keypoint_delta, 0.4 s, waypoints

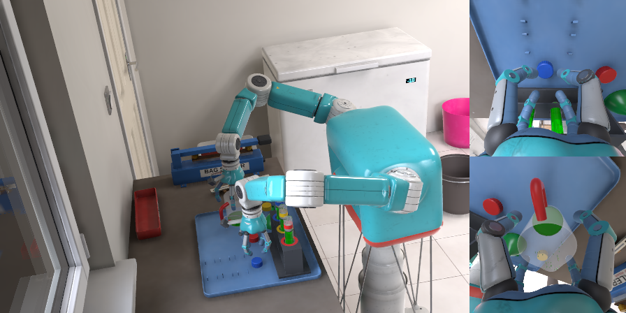R -115 1032 1643, 0 100 -1, 10 1 99, 100, tips 0 -57 123, 57 0 123, 0 56 123, -57 0 123. L -54 1066 1400, -1 100 -1, -80 0 60, 43, tips 0 28 123, 29 0 123, 0 -28 123, -28 0 123. Base. Camera 1134, -5 47 88, 99 11 0

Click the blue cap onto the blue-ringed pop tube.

R519453511503500525498500474t500514500i485500500m500490500r515500500 L501538499490500495497500490i500500500m500500500r500500500 B500500500
